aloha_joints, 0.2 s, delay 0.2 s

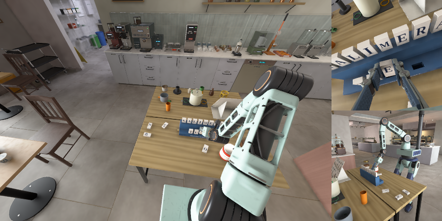R joints 27 53 9 128 -19 -41 0, 544 -87 98, 69 6 -73, -4 -99 -12, 31. Torso joints 379. Base. Camera 1 145 821, 70 9 -71, 13 -99 0
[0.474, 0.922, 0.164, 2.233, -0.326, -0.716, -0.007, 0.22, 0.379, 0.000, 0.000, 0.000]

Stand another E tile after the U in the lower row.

[0.471, 0.986, 0.145, 2.254, -0.324, -0.881, -0.054, 0.15, 0.379, 0.000, 0.000, 0.000]
